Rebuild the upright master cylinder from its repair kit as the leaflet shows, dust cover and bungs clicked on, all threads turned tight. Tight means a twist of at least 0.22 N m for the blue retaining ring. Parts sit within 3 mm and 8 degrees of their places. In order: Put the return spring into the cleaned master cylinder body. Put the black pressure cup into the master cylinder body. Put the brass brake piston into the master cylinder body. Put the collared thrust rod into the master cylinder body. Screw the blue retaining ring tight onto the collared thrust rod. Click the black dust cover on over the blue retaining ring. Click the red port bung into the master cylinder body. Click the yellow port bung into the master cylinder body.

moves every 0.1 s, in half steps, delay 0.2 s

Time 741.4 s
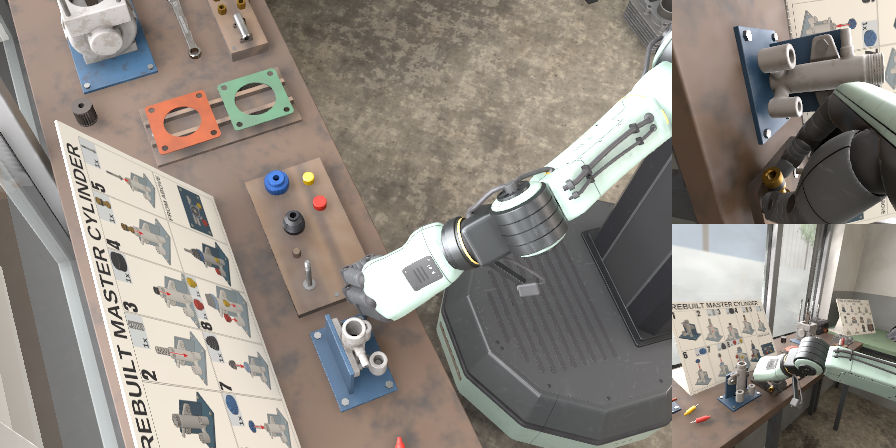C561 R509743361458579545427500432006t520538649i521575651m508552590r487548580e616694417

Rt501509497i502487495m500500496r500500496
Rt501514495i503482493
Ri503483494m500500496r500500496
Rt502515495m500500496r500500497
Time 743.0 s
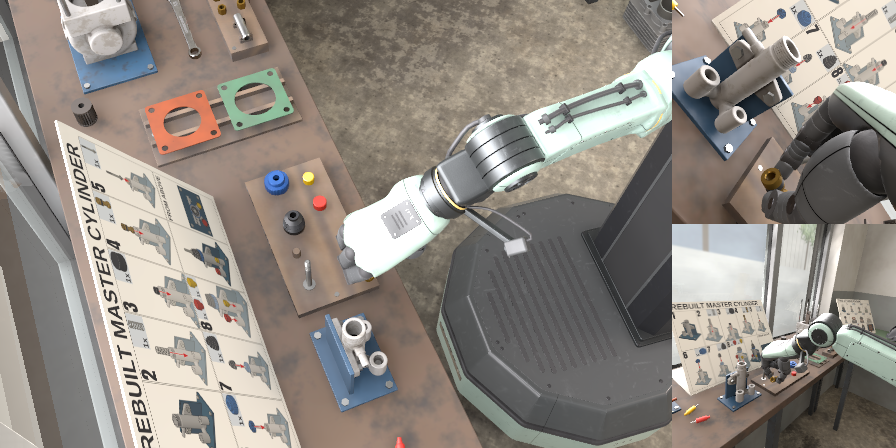C561 R508735363476596515415487448005t520539648i521572650m508554577r486551568e618694417

R487494513468514490500
R487494513468516490500
R487496515468516490500
R487498515466514489500
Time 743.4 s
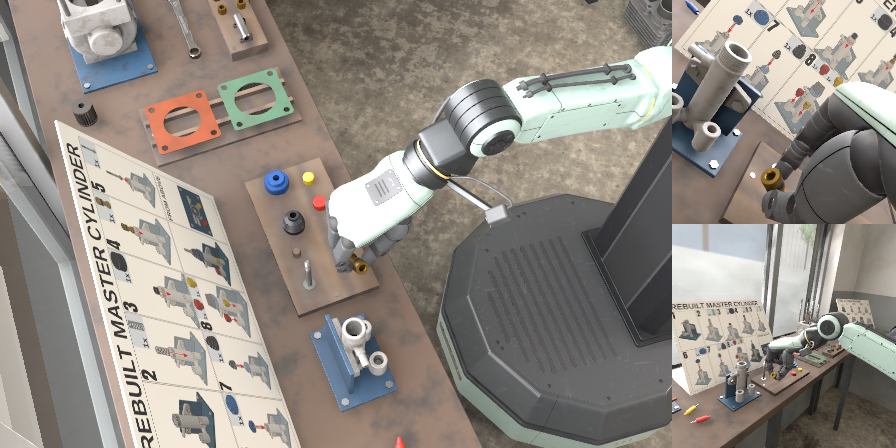C561 R505733365484598492409483462005t520539648i521572650m508554577r486552568e619694416

R487500515466514489500
R487500515468514488500
R489500515468514488500
R487502515468514490500
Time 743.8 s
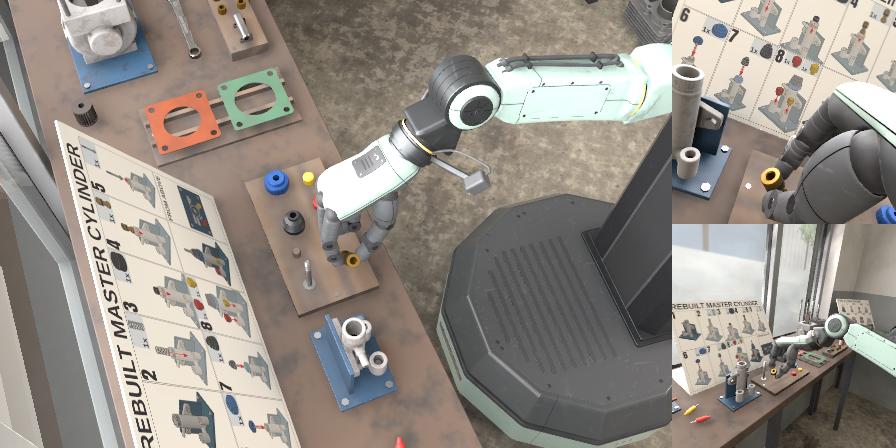C561 R502733367491593465404483479005t520539648i521572650m508554577r486552568e619694414

R487504515468514490500
R487506515468514490500
R489510513468514490500
R492514512468514490500
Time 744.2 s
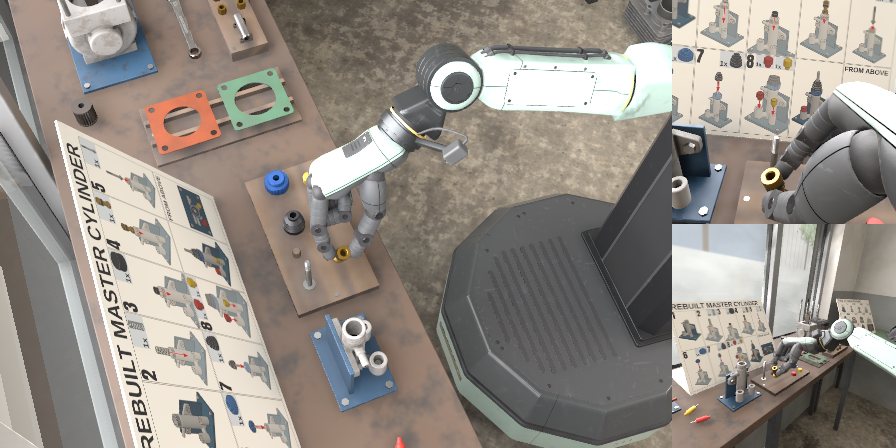C561 R500732369494584446401487491005t520539648i521572650m508554577r486552568e618694413

R495518509468514488500
R498520506468514488500
R499522504479510493500
R499520502490506497500
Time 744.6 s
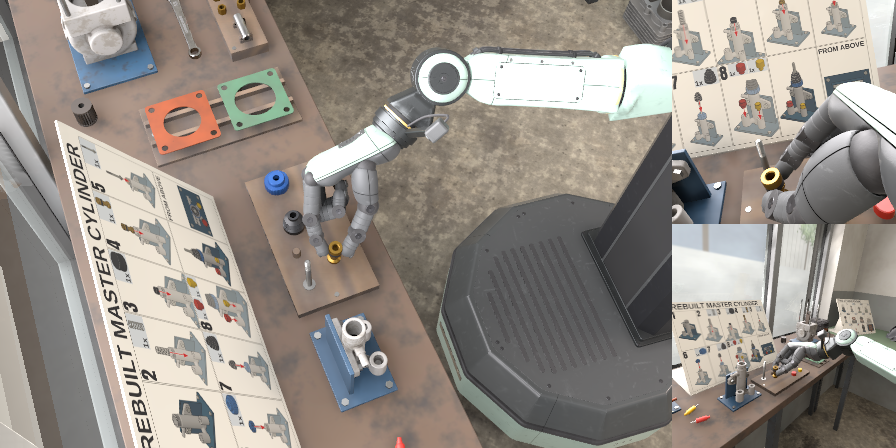C561 R498735371494568427400496504005t520539648i521572650m508554577r486552568e617694413

R500512500
hold
hold
hold
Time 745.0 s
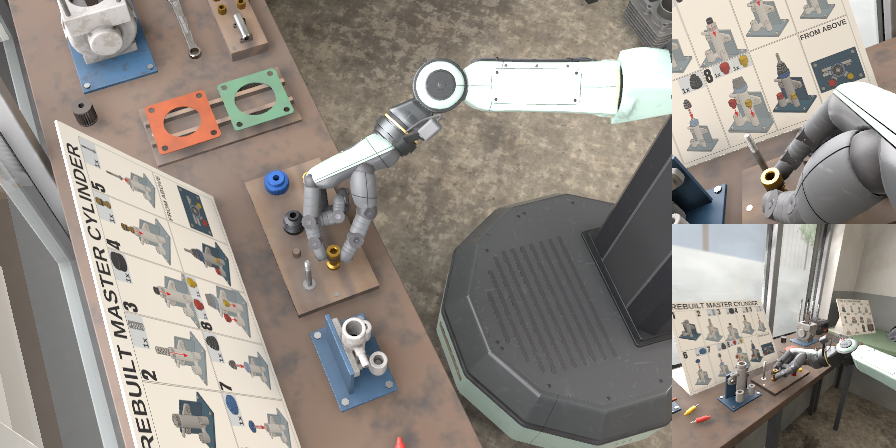C561 R497738371492560420400500510005t520539648i521572650m508554577r486552568e617694412

R502502501
R501506503503500499500
R499508502
R500506500
hold
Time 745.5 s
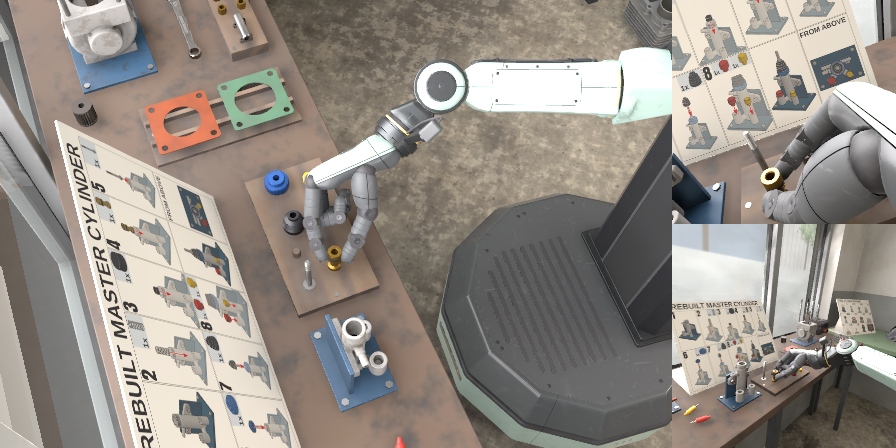C561 R498739371492561421400500510005t520539648i521572650m508554577r486552568e617694412

hold
hold
R500498500t500504499i500497499
Rt500501500i500499500
Rt500499500i500501500
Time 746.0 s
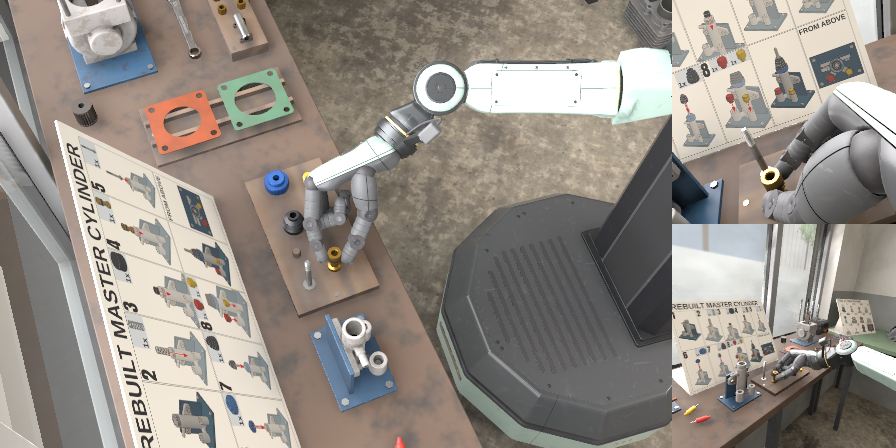C561 R498740371492561421400500510005t520539648i521572650m508554577r486552568e617694412

hold
Rt500499500i500501500
Rt500499500i500501500
Rt500495500i499505500m500500501r500500501
